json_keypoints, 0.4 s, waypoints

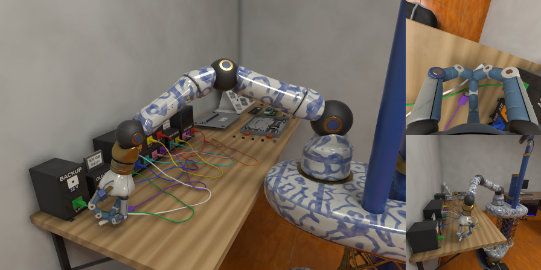R 566 415 35, 24 27 -93, 96 -23 18, 4, tips 0 -9 132, 7 4 130, -11 7 132. Base. Camera 42 841 494, 43 -83 -34, -89 -45 -4
{"arm": {"points": [537.8, 383.1, 147.0, 554.7, 417.7, 32.8, 577.3, 412.4, 36.9], "thumb": [0.0, -8.5, 132.5], "index": [6.8, 4.0, 129.9], "middle": [-10.8, 7.1, 131.8]}, "base": [0.0, 0.0, 0.000]}

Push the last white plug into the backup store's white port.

{"arm": {"points": [537.7, 383.2, 154.6, 556.3, 417.4, 40.7, 575.4, 412.9, 44.2], "thumb": [0.0, -6.2, 130.7], "index": [6.7, 4.2, 131.1], "middle": [-7.1, 3.6, 128.9]}, "base": [-0.3, 0.1, 0.000]}
